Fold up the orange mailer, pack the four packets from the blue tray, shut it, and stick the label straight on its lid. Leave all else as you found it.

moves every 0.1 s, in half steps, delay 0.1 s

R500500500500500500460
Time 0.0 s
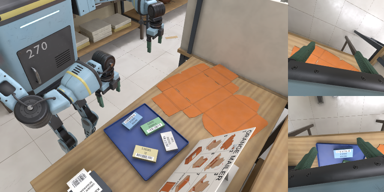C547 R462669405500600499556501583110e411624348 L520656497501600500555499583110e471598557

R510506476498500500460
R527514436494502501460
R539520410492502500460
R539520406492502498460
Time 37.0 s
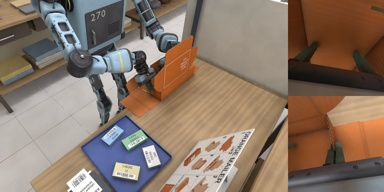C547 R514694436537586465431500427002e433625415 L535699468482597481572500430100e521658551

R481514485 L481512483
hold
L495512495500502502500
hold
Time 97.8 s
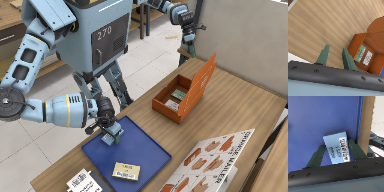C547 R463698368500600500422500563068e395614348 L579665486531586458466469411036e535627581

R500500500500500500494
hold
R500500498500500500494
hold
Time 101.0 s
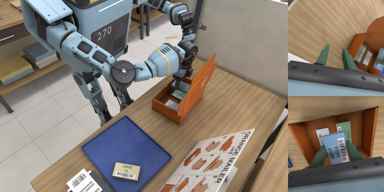C547 R550671430499600500560501580054e482622395 L579665486531586458466469411036e535627581

R513588517
R502582500500500498500
R498566498
R498540498
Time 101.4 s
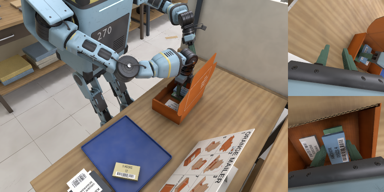C547 R554689435499600500563501578054e484627407 L579665486531586458466469411036e535627581

R500516500
hold
R500502500
hold
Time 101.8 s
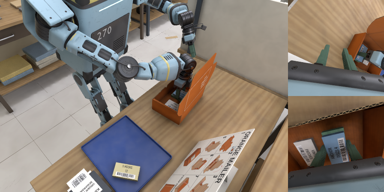C547 R554694435500600500563500578054e483628408 L579665486531586458466469411036e535627581

R500502500500500500523
hold
hold
hold
R500486500e503492488
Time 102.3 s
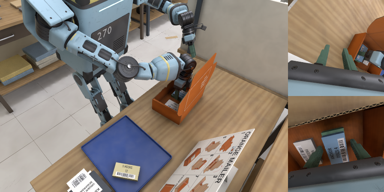C547 R554694435500600500563501578077e483628408 L579665486531586458466469411036e535627581

R500458500e503484478
R499432496e504480472
R497412493e503474468
R484416478e494480452
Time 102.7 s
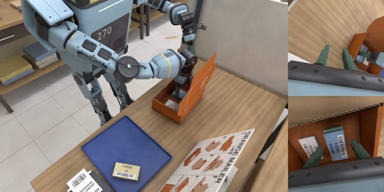C547 R554686435500600500563500578077e484625404 L579665486531585458466469411036e535627581

R463436455502498500500
R447462435502496500500
R439482423500496500500
R436496420500496502500
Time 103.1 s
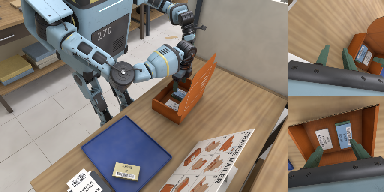C547 R547671426501600500562499579077e479624390 L579665486531586458466469411036e535627581

R436500420500496502500
R436498422500496502500e436502428
R436498422500494502500
R436498422500490500500
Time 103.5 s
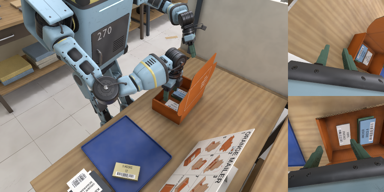C547 R533670408500600500559500581077e465626373 L579665486531585458466469411036e535627581

R433500425502486502500
R433500425500480502500
R430502427500476500500
R430502427500476500500
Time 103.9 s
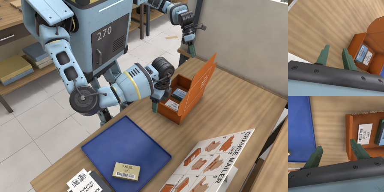C547 R518670392500600500550500587077e449626360 L579665486531585458466469411036e535627581

R433504425500474502500
R438508420500478502500e422474464
R443510415500484500500
R449512415500490500500
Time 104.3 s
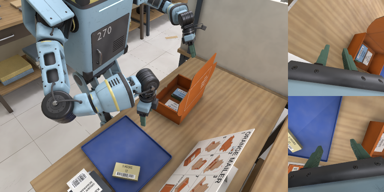C547 R503671375500600500533500594077e430622351 L579665486531585458466469411036e535627581

R454516412500492502500
R459516411500494500500
R459518409500494500500
R457518408498494500500
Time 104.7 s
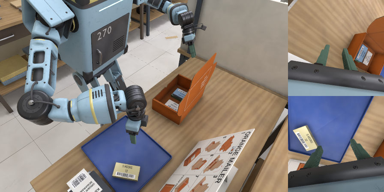C547 R493674356500600500526500596077e416618347 L579665486531586458466469411036e535627581

R459518409498494500500
R459518409500494502500
R459518411500494502500
R468514431500494500500
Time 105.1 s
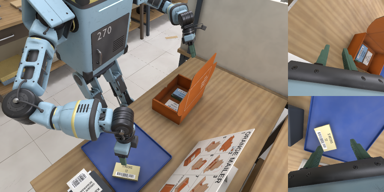C547 R484678335500600500521500598077e408615346 L579665486531586458466469411036e535627581

R485506468
R497500493498500500500
hold
R500500500
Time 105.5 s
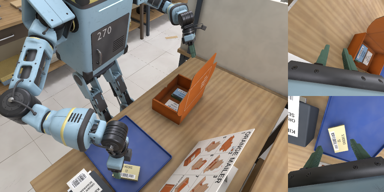C547 R480679326500600500519500598077e406614346 L579665486531586458466469411036e535627581

R506516501500500500503e508500500
R518542504
R523560505
R519566506
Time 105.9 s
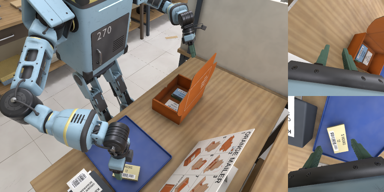C547 R481683326500600500519500598080e408615346 L579665486531585458466469411036e535627581

R512558503
R506548501
R502530500
R500514502
